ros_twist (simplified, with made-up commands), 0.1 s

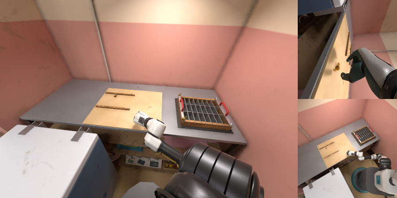R 421 -373 61, 44 -56 -70, 87 47 17, 27, tips 15 18 125, 15 76 126, 6 44 74, -10 40 66, -21 39 60. Base. Head -45 38. Camera 65 -66 630, 53 -56 -64, -71 -70 2

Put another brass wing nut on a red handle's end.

twist: {linear: {x: -0.002, y: 0.000, z: -0.006}, angular: {x: -0.03, y: 0.00, z: 0.01}}
gripper: {position: 0.027}
thumb: {thumb_x: 0.000, thumb_y: 0.000, thumb_z: 0.000}
index: {index_x: 0.000, index_y: 0.000, index_z: 0.000}
middle: {middle_x: 0.000, middle_y: 0.000, middle_z: 0.000}
ring: {ring_x: 0.000, ring_y: 0.000, ring_z: 0.000}
little: {little_x: 0.000, little_y: 0.000, little_z: 0.000}
cmd_vel: {linear: {x: 0.000, y: 0.000}, angular: {z: 0.00}}
head: {pan: 0.00, tilt: 0.00}
